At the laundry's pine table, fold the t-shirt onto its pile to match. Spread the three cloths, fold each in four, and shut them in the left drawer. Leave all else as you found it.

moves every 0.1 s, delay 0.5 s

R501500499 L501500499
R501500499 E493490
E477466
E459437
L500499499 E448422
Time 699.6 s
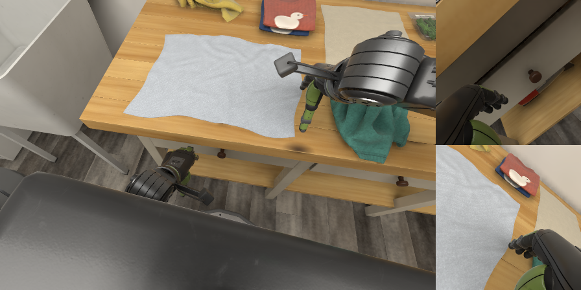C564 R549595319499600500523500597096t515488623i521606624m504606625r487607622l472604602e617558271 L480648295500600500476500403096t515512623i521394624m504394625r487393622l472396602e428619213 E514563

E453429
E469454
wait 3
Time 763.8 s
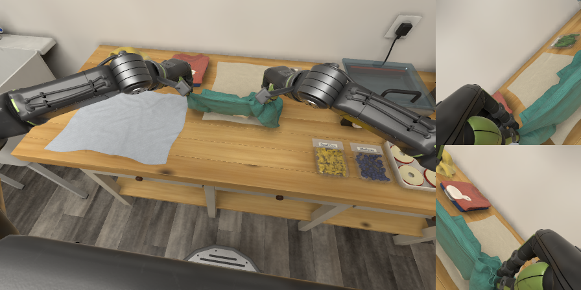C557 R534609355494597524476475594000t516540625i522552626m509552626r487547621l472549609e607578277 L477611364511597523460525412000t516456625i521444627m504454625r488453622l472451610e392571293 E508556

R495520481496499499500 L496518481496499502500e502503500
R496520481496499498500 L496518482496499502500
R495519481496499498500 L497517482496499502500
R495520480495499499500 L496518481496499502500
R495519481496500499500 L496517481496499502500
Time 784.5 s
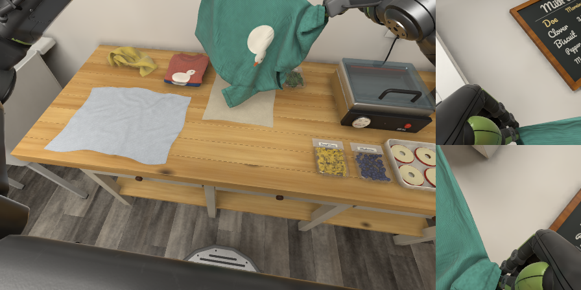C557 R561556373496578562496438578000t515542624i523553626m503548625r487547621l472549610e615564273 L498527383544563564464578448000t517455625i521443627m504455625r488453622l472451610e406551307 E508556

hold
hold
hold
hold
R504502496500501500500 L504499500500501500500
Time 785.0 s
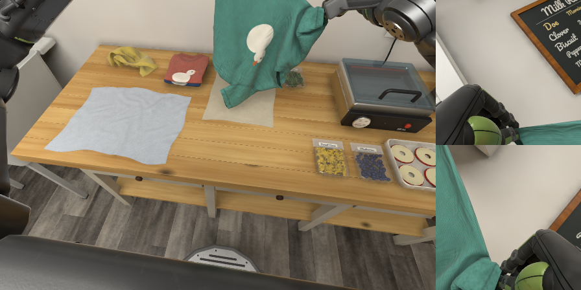C557 R561557373497579561496439579000t515542624i523553626m503548625r487547621l472549610e615565273 L499526383545562565465579449000t517455625i521443627m504455625r488453622l472451610e407551307 E508556

R508502494 L511499502
R514502490499502500500 L520499506500503500500
R518502486498503499500 L527499508500504500500e526495512
R521502484497503500500 L532500510500505500500e531493513
R522502483497503500500 L534501510501506500500e534495513
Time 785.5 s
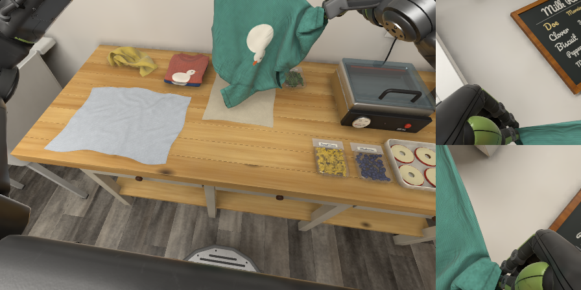C557 R561557373497579561496439579000t515542624i523553626m503548625r487547621l472549610e615565273 L499526383545562565465579449000t517455625i521443627m504455625r488453622l472451610e407551307 E508556

R521504483497503500500 L533503509501506499500e533498511
R519503484498503500500 L531502508500506499500
R516503485497503500500 L528503507500507499500
R515503486497503500500 L526504505501507500500
R513504487497503500500 L523506504500506500500
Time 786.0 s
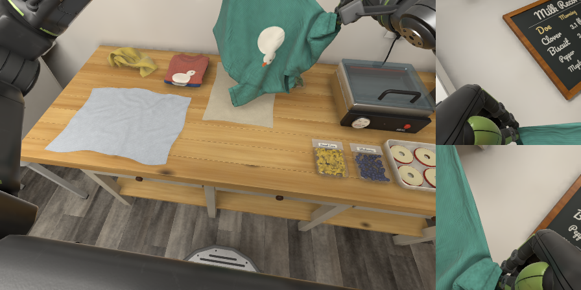C557 R568558368499580560499440580000t515542624i523553626m503548625r487547621l472549610e619564267 L511527387548562562461578451000t517455625i521443627m504455625r488453622l472451610e416550312 E508556

R512505488498504500500 L520506503500506500500
R509505488498504500500 L516506501501507499500
R506506489497503500500 L512506500501506499500
R505506490497503500500 L508506500500506499500
R503507492497503500500 L505507499500506500500
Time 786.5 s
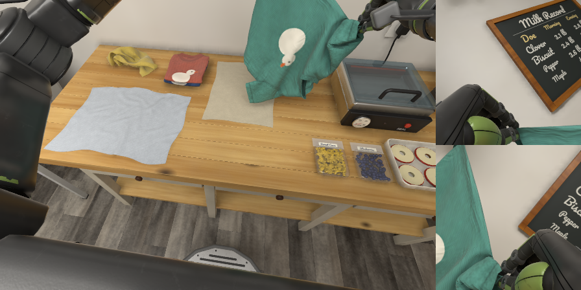C557 R578559360502583556504444583000t515542624i523553626m503547625r487547621l472549610e624563259 L527528392555562555456578456000t517455625i521443627m504454625r488453622l472451610e429546315 E508556

R500509493497502500500e498500504 L502508497500504500500e514510502
R499512494496500500500 L499511496500503501500e509510501
R498516495494499500500 L496517495499501502500
R497523496494498500500 L495523494498500503500
R496527496494498500500 L495526493498499503500
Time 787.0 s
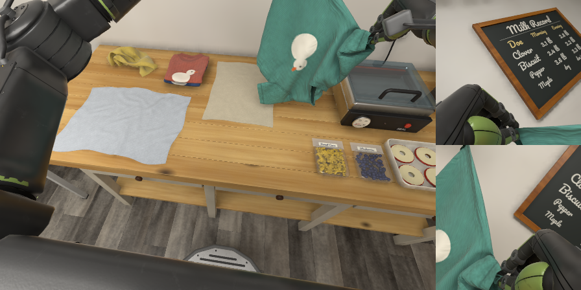C557 R583562355505586552509448585000t515542624i523553627m503548625r487547621l472549610e627562254 L536531395562562548451578461000t517455625i521443627m504454625r488453622l472451610e436545317 E508556

R496528496494498500500 L495527492498499503500
R496526495494498500500 L495525491498499503500
R495523494494497500500 L494522491498499503500
R494522493495497500500 L494521489497498503500
R493521492496497500500 L492519488497498503500
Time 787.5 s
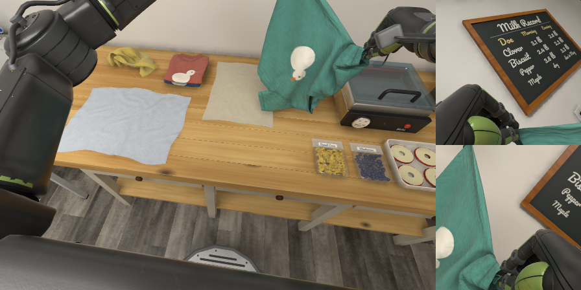C557 R583571353504589544510455589000t515543624i523553627m503548625r487547621l472549610e627563252 L537540394562565543447576463000t517455625i521443627m504454625r488453622l472451610e436548317 E508556

R491521489496496499500 L491518487497498503500e494503499
R489521487496496499500 L491519487497497504500
R487521486496497500500 L490518486497497504500
R487521486496497500500 L489517485497497503500
R486522485496497499500 L487517485497497503500
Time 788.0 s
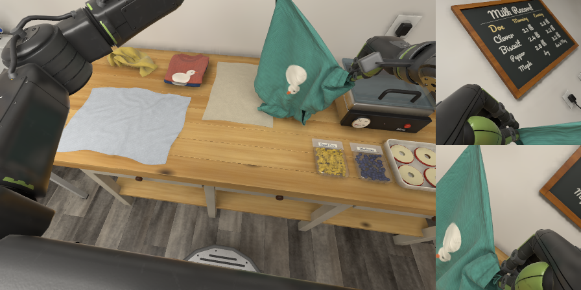C557 R581584350502594535506465593000t515543624i523553627m503548625r487547621l472549610e627566251 L535553392558570541443571458000t517455625i521443627m504454625r488453622l472451610e432552316 E508556

R485521484496497499500 L486517485496498504500
R483521482496496499500 L486516484496498504500
R484521482496496499500e497507504 L486515484497497503500
R483521481496497500500e497506505 L485515483497497503500
R482520481496497500500 L484516482497498504500
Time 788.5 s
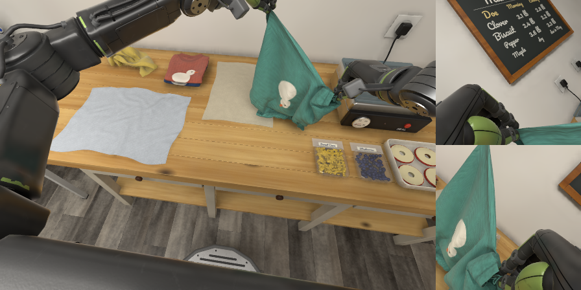C557 R576595344501596529500471596000t515543624i523553627m503548625r487547621l472549610e627568249 L530563386551576540441565452000t517455625i521443627m504454625r488453622l472451610e425555315 E508556

R482520481496496499500 L484515482497498504500
R482520480496496499500 L483515482497497504500
R482519480496497499500 L483515482497497503500
R483518480496497500500 L483515482497498503500
R483517481496496500500 L483515482496498504500
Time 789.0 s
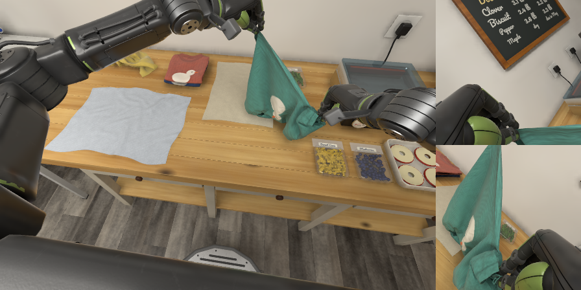C557 R567606335500598522493478597000t515543624i523553627m503548625r487547621l472549610e627572248 L523572378544582537439558445000t517455625i521443627m504455625r488453622l472451610e416560312 E508556

R483516481496496499500 L483514481496497504500
R483516481496497499500 L484515481497497504500e489500494
R484515482496497499500 L484515482497498504500e490501494
R485514483496496500500 L483515483497498504500e491503494
R486513484495496500500 L483515483497497503500e492503494
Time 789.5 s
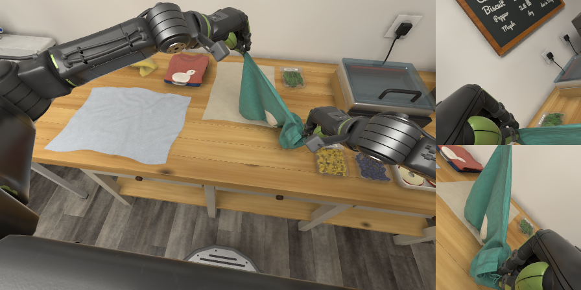C557 R559615326499599516488484598000t515543624i523553627m503548626r487547621l472549610e626575249 L515580370538585535439552441000t517455625i521443627m504455625r488453622l472451610e410563309 E508556

R487511485495497499500 L484515482497497503500e492503494
R488509486496497499500 L485515483497498504500
R490509487496496500500 L485517484496498504500
R491508489496496500500 L486517484497497504500
R493506491497497500500 L487517485497497504500
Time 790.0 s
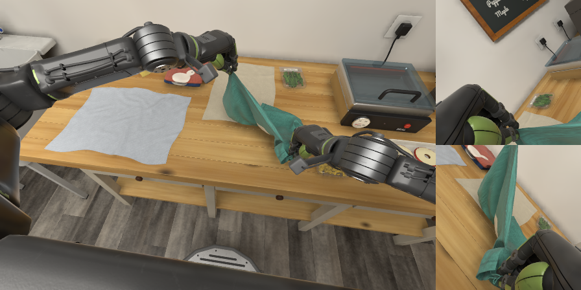C557 R551622317499600509481491598000t515543624i523553627m503548626r487547621l472549610e624580250 L507588361531590531438544435000t517455625i521443627m504455625r488453622l472451610e403564304 E508556

R494505492498497499500 L487517485496497503500
R495504493498497499500 L487517486496496503500
R495503493498497500500 L488519485496496503500
R496503494499497500500 L488518486496496503500
R497503494499497499500 L488518486496496503500
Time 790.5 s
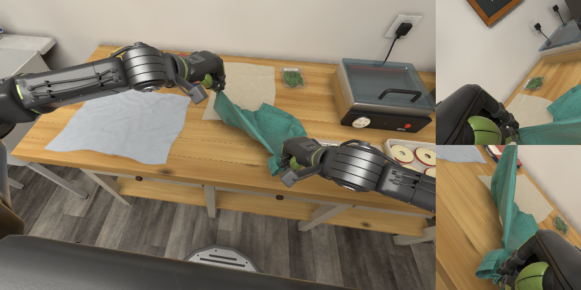C557 R545627311500600502475498597000t515543624i523553627m503548626r487547621l472549610e622582253 L499596353524593527439536430000t517455625i521443627m504455625r488453622l472451610e397566300 E508556

R497503494499497499500 L488518486496496503500
R497502494499497500500 L489519486496497503500
R497502495499497500500 L489519486496496503500
R497502495499497499500 L489519486496496503500
R497502496499497499500 L489518486496496503500
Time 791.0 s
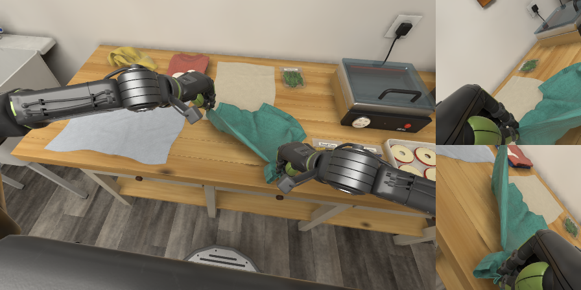C557 R543629307501600498469502595000t515543624i523553627m503548626r487547621l472549610e621584253 L491607345517596522442527423000t517455625i521443627m504455625r488453622l472451610e393569295 E508556

R497501496499498500500 L489519486496496503500
R497501496499498500500 L489519486496496503500e499503498
R497500495499497500500 L490519485496496503500
R498500496499497499500 L490518486497496502500
R498501496499497499500 L490519486497496502500
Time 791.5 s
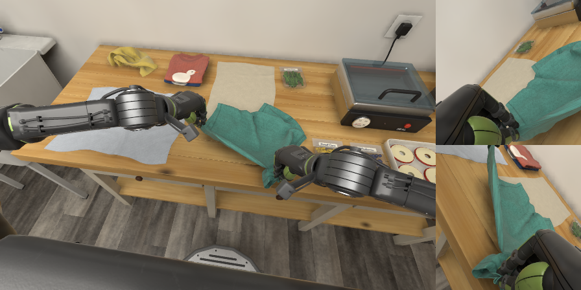C557 R541630305502600497465504594000t514543624i523553627m503548626r487547621l472549610e621584254 L486616339511598516446520418000t517455625i521443627m504455625r488453622l472451610e391572292 E508556

R498501496499497499500 L490519485496496502500
R498500496499498500500 L490519485496496502500
R498500496499498500500 L491519486496496502500
R498500497499497499500 L491519486496496502500
R498501497 L492517487497496502500
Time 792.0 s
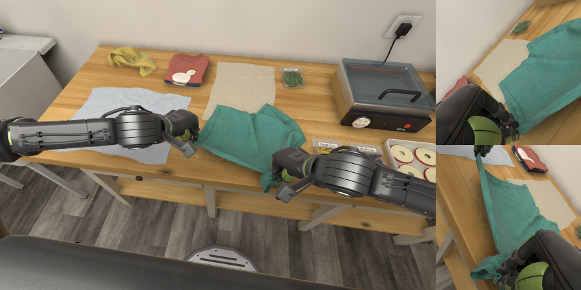C557 R540630304502600495460506592000t514543624i523553627m503548626r487547621l472549610e621584254 L480626331506599510452512413000t517455625i521443627m504455625r488453622l472451610e389574289 E508556

R499500497499498500500 L493515489497497502500
L495511491498498502500
R500500499 L496507494
R500501499500500499500 L498504496499499500500
hold
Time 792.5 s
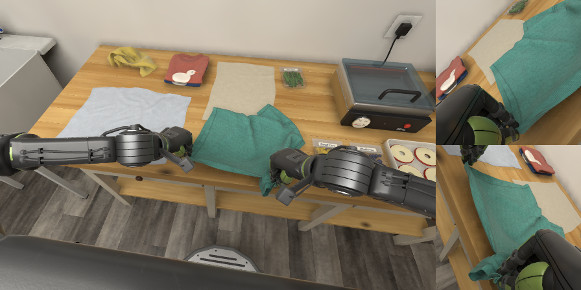C557 R539630303503600493456508589000t514543624i523553627m503548626r487547621l472549610e620584255 L475636324502600503458504409000t517455625i521443627m504455625r488453622l472451610e387578286 E508556

hold
hold
hold
hold
R500497499 L499498501
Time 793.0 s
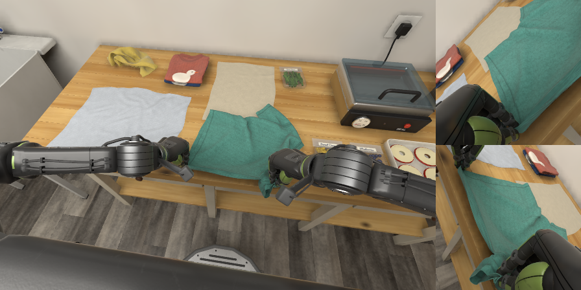C557 R539630302504600492454509589000t514543624i523553627m503548626r487547621l472549610e620584256 L473641320500600500461500408000t517455625i521443627m504455625r488453622l472451610e387580284 E508556

R499494500501501500500 L500497502
R497489503501503501500 L500495504
R496486505501504501500 L501493505
R497486507502505501500e495495512 L501492507
R498486509503506501500 L502493508
R500488512502506500500 L502493509
R501490515502505500500 L503494509
R502492517502505501500 L503495510e507495511
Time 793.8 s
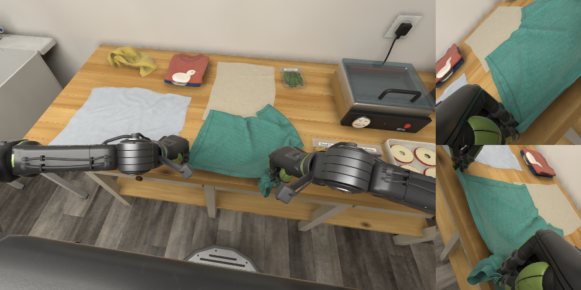C557 R538628303503600493456508590000t514543624i523553627m503548626r487547621l472549610e620583257 L473640321500600499462500408000t517455625i521443627m504455625r488453622l472451610e387579284 E508556

R503493519502505501500 L503496511
R503495519502505500500 L503498510
R503497519502505500500 L503498510
R503500519502505500500 L503499509
R503502518501505500500 L502501508
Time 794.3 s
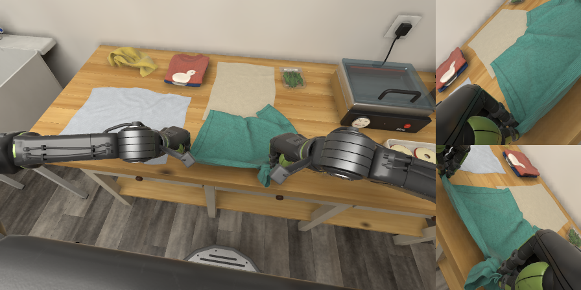C557 R537621310501600496465504594000t514543624i523553627m503548626r487547621l472549610e618582262 L474636326500600499462500408000t517455625i521443627m504455625r488453622l472451610e388578287 E508556

R503504518501504500500 L502503507
R503507518501504500500 L502503507
R503510518501505500500 L502503506
R502511517500505500500 L502504505
R502512516500505500500 L501505505
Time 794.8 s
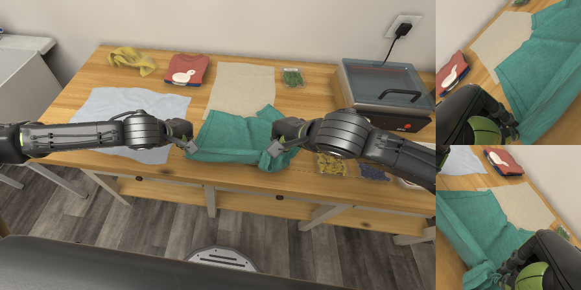C557 R539619321500600499474501597000t515543624i523553627m503548626r487547621l472549610e615581265 L476635332500600499462499408000t517455625i521443627m504455625r488453622l472451610e390576290 E508556

R503512515500504500500 L501505505
R503513513500504500500e493503507 L501505505
R503513512501504500500 L502505504
R503514511501504500500 L502506503
R502516509500503500500 L501506503
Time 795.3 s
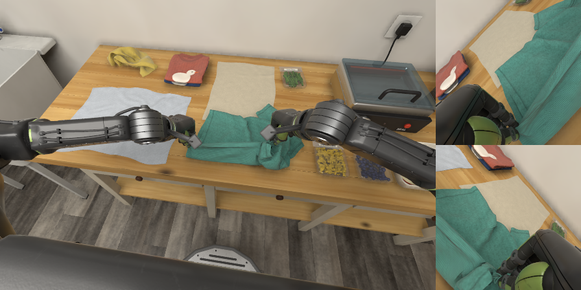C557 R540623331500600500482500598000t515543624i523553627m503548626r487547621l472549610e612584268 L477636337500600499462500408000t517455625i521443627m504455625r488453622l472451610e392577292 E508556

R502517509500503500500 L501506503
R502518509501503500500 L501506503
R502518507501503500500 L501506502
R502515504 L501505501
R501511502500502500500 L501504500
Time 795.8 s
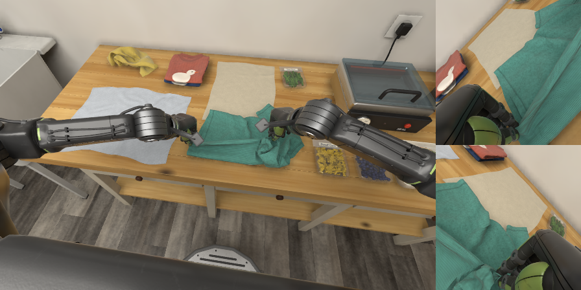C557 R542630339500600500490500599000t515543624i523553627m503548626r487547621l472549610e609586270 L478639340500600499462499408000t517455625i521443627m504455625r488453622l472451610e394578293 E508556

R501508501 L500503499
hold
hold
hold
hold
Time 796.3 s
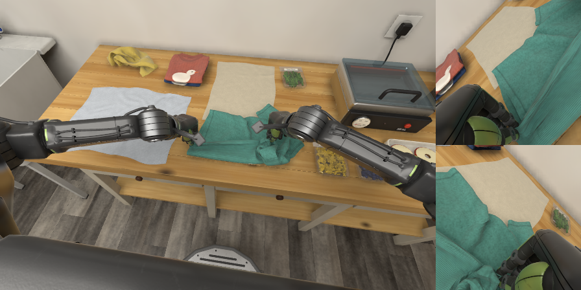C557 R543639344500600500494500600000t515543624i523553627m503548626r487547621l472549610e606590270 L478642342500600499462499408000t517455625i521443627m504455625r488453622l472451610e395580293 E508556

L500500499
hold
R501500500
hold
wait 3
R500497497
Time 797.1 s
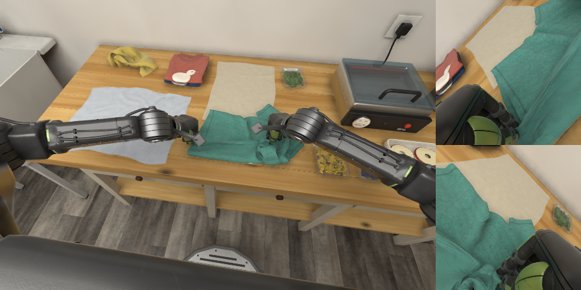C557 R543641344500600500496500600000t515543624i523553627m503548626r487547621l472549610e606591271 L478643342500600499462500408000t517455625i521443627m504455625r488453622l472451610e395580293 E508556

R500494497500499500500
R500490496500498500500
R500487494500497500500
R500484492500496500500
R501483491500496500500
R500483490500495500500e504490502
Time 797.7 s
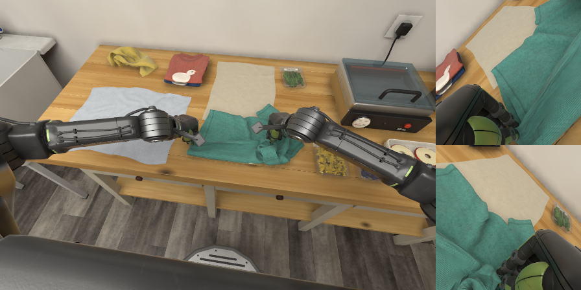C557 R543640344500600500495500600000t515543624i523553627m503548626r487547621l472549610e606591271 L478643342500600499462500408000t517455625i521443627m504455625r488453622l472451610e395580293 E508556

R499484490500495500500e504490502
R499486489500495499500e504492501
R499487488500495500500e504493500
R499488487500494500500
R499489486500494500500
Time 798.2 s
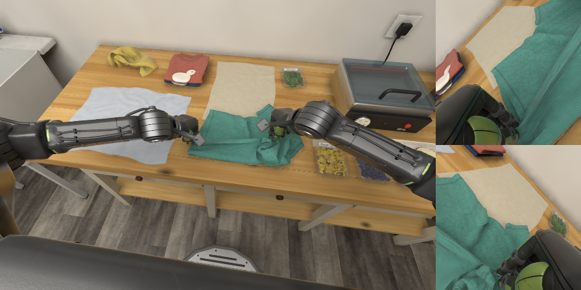C557 R543632341500600500489500599000t515543624i523553627m503548626r487547621l472549610e609587270 L478643342500600499462500408000t517455625i521443627m504455625r488453622l472451610e395580293 E508556

R498490485500493500500
R499490484500493500500
R498490482500493500500
R498491482500493500500
R497494483500494500500
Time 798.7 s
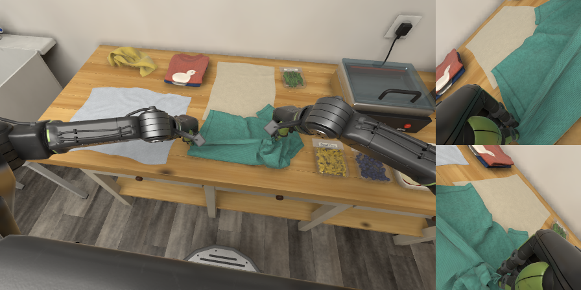C557 R543625336500600500479500598000t514543624i523553627m503548626r487547621l472549610e612583268 L478643342500600499462500408000t517455625i521443627m504455625r488453622l472451610e395580293 E508556

R498495485500495500500
R499497488499496500500
R499498492
R500499496500499499500
hold
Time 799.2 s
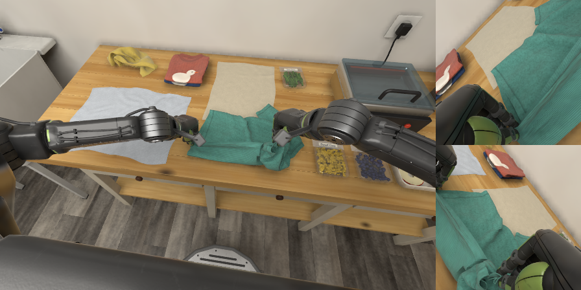C557 R542620328500600501466499594000t514543624i523553627m503548626r487547621l472549610e616580265 L478643342500600499462500408000t517455625i521443627m504455625r488453622l472451610e395580293 E508556

hold
R500500498
hold
R500502499
R500505501
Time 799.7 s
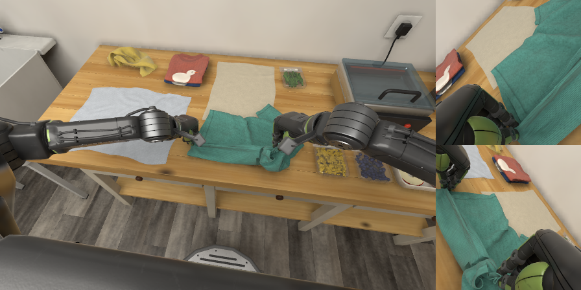C557 R541619324500600500462500592000t514543624i523553627m503548626r487547621l472549610e618579263 L478643342500600499462500408000t517455625i521443627m504455625r488453622l472451610e395580293 E508556

R500509502
R500512503
R500515504
R499517505
R499518506
R499517506
R499517506
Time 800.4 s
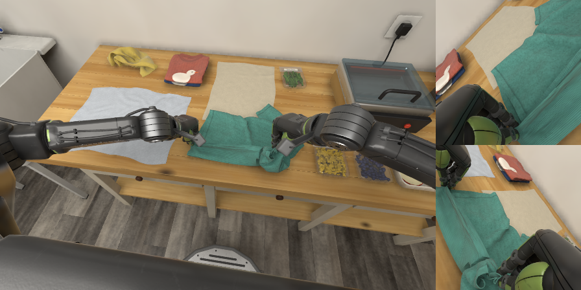C557 R541621324500600500462500592000t514543624i523553627m503548626r487547621l472549610e618580263 L478643342500600499462500408000t517455625i521443627m504455625r488453622l472451610e395580293 E508556

R499517505
R499515505
R499513504
R500509503
R500506501
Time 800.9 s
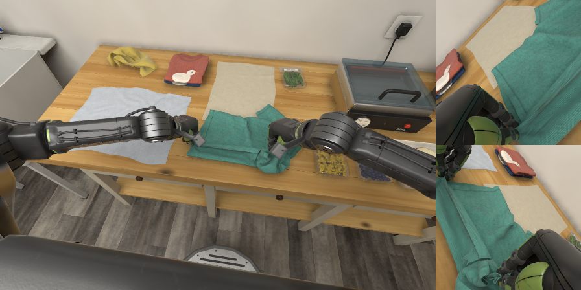C557 R541630328500600500462500592000t514543624i523553627m503548626r487547621l472549610e616584263 L478643342500600499462500408000t517455625i521443627m504455625r488453622l472451610e395580293 E508556

R499503500
hold
hold
hold
hold
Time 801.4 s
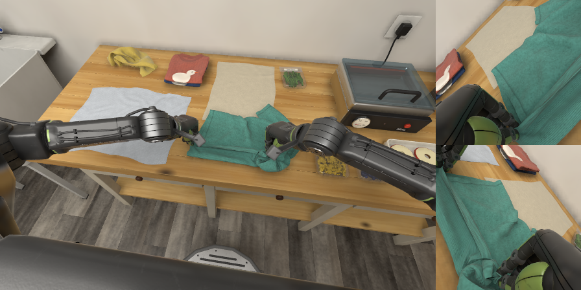C557 R540637331500600500462500592000t514543624i523553626m503548626r487547621l472549610e614587263 L478643342500600499462500408000t517455625i521443627m504455625r488453622l472451610e395580293 E508556

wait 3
Rt506539476i496474487m502489493r500501501l500501500
Rt503519490i498491496m501502498r500510501l498509501
Rt501491499i499510499m500515500r500516501l498517501
Rt500479500i499517499m499520501r499521500l501522500
Rt501475501i498519498m500516499r501515499l502515499
Rt500484501i499512499m500511499r501509499l502508499
Rt500495500i500503500m500505500
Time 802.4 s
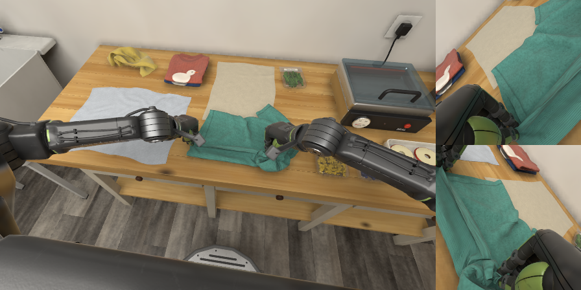C557 R540638331500600500462500592000t515543624i522553627m504549626r487548622l472550610e613588264 L478643342500600499462500408000t517455625i521443627m504455625r488453622l472451610e395580293 E508556

Rm500502501
Rt500501500
hold
hold
R500495498e499495506
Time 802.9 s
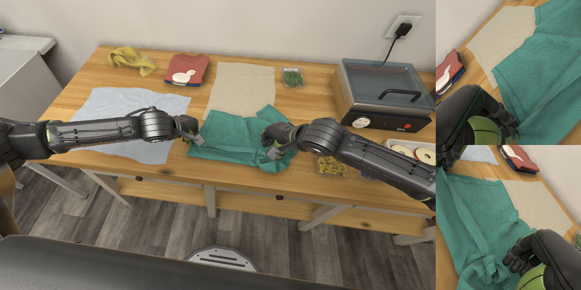C557 R540638331500600500462500592037t515521624i521573625m504571625r488572621l472573610e613588264 L478643342500600499462500408000t517455625i521443627m504455625r488453622l472451610e395580293 E508556

R500488498
R502479498
R505474497
R508472497500497500500
R510475496500494500500
R515478494500491500500
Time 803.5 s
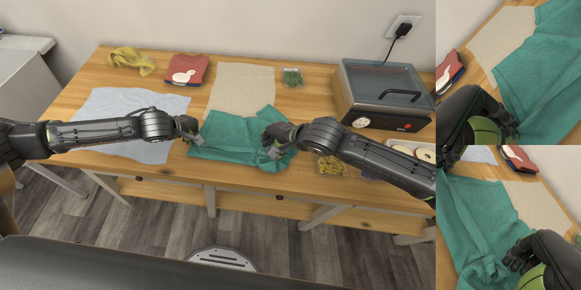C557 R540636331500600500462500592036t515521624i521572625m504572626r488572621l473574610e614587264 L478643342500600499462500408000t517455625i521443627m504455625r488453622l472451610e395580293 E508556

R519481492500489500500
R524483489500487501500
R529484487500486501500
R534487485499487500500
R537489484499487500500
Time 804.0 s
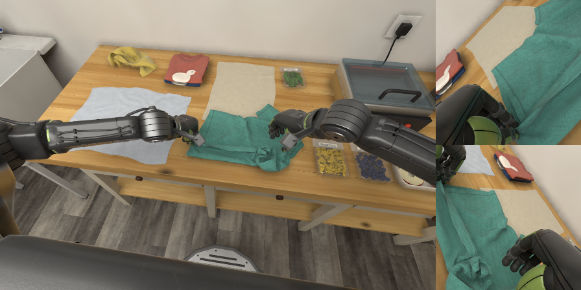C557 R544623330500600500456500590036t515521624i521572625m504572626r488572621l473574610e617580263 L478643342500600499462500408000t517455625i521443627m504455625r488453622l472451610e395580293 E508556

R535492484500488500500
R532496485500490500500
R524498488500493500500
R516500491499495500500
R508501495
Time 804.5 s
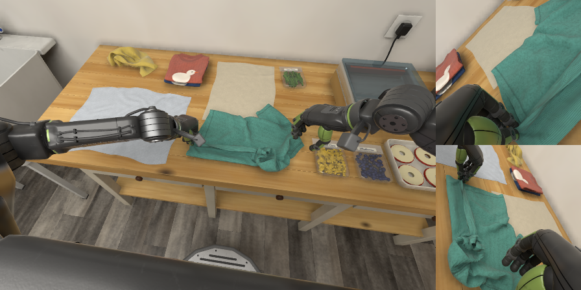C557 R559614324500600500437500577036t515521624i521572625m504572626r488572621l473574610e627570251 L478643342500600499462500408000t517455625i521443627m504455625r488453622l472451610e395580293 E508556

hold
hold
hold
R496500500501502500500
R492501502501505500500
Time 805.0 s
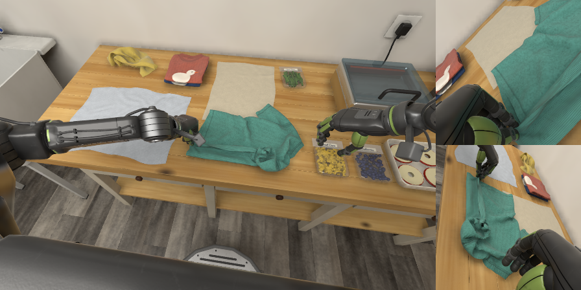C557 R573613319500600500426500568036t515521624i521572625m504572626r488572621l473574610e631564238 L478643342500600499462500408000t517455625i521443627m504455625r488453622l472451610e395580293 E508556

R487503504500509500500
R483504506500512499500
R479505507500514499500e492508525
R477506508500516500500
R477507508500517500500
R477509508501517500500
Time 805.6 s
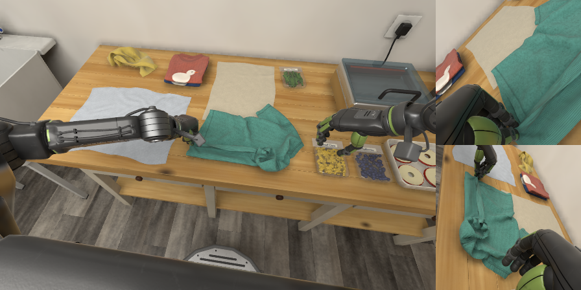C557 R572613319500600500429499570036t515521624i521572625m504572626r488572621l473574610e631565238 L478643342500600500462500408000t517455625i521443627m504455625r488453622l472451610e395580293 E508556

R478510508501517500500
R478510507500517500500
R478510506500517500500
R479511507501517500500
R478513507501517500500
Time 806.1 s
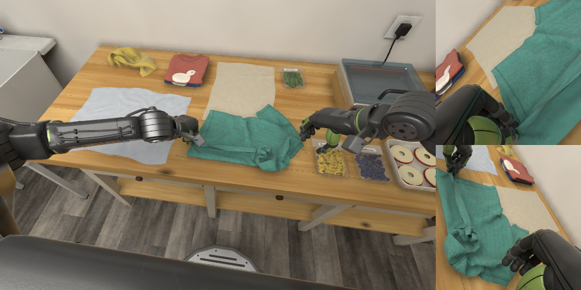C557 R561616324500600499449501586036t515521624i521572625m504572626r488572621l473574610e628569248 L478643342500600499462500408000t517455625i521443627m504455625r488453622l472451610e395580293 E508556

R478514507500518500500
R480515505500518500500
R485516504501516500500e476515520
R492519501501510500500
R498521500500505500500
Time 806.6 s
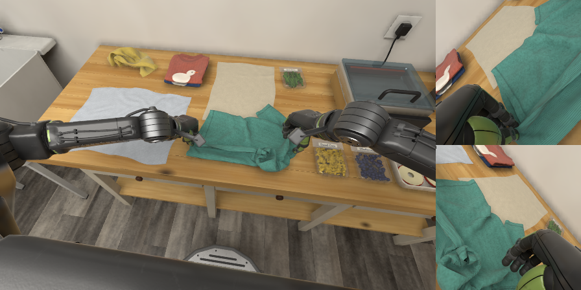C557 R550622328500600500478500598036t515521624i521572625m504572626r488572621l473574610e620578260 L478643342500600499462500408000t517455625i521443627m504455625r488453622l472451610e395580293 E508556

R500521498
R500520498
R500515499
R500510499
R500505499
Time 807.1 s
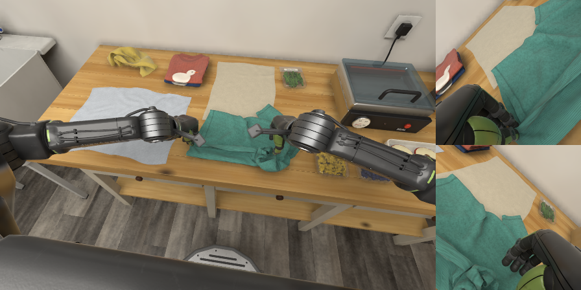C557 R541631331500600500507500600036t515521624i521572625m504572626r488572621l473574610e608588270 L478643342500600499462500408000t517455625i521443627m504455625r488453622l472451610e396580293 E508556

R500502498
hold
hold
hold
hold
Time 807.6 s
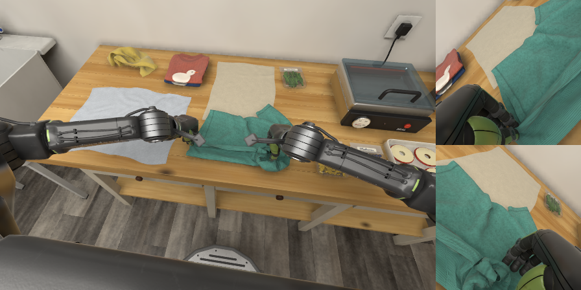C557 R541639332500600500508500600036t515521624i521572625m504572626r488572621l473574610e607591268 L478643342500600499462500408000t517455625i521443627m504455625r488453622l472451610e395580293 E508556

Rt500504500i500495500m500494500r500495500l500496500
hold
Rt500504500i500495500m500494500r500495500l500496500
Rt500504500i500495500m500494500r500495500l500495500
Ri500495500m500494500r500495500l500495500
Rt500503500i500495500m500494499r500495500l500494500
Rt500504500i500495500m500494499r500495500l500494500
Ri500495500m500495500r500495500l500494500
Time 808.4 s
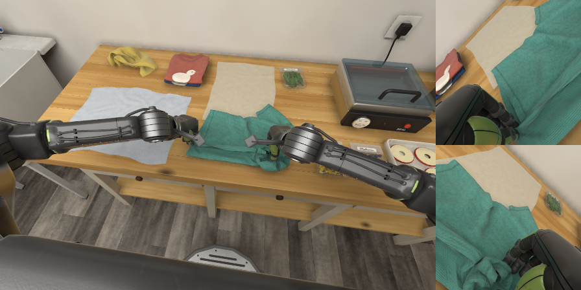C557 R541639331500600500508500600029t515524624i521568625m504568626r488569621l472571610e607591268 L478643342500600499462500408000t517455625i521443627m504455625r488453622l472451610e395580293 E508556

Rt500504500i500495500m500496500r500495500l500494500
Rt500504500i500494500m500495500r500495500l500494500
Rt500504500i500494500m500495500r500495500l500494499
Rt499504500i500494500m500495500r500495500l500494499
Rt499505500i500494499m500495500r500495500l501494500
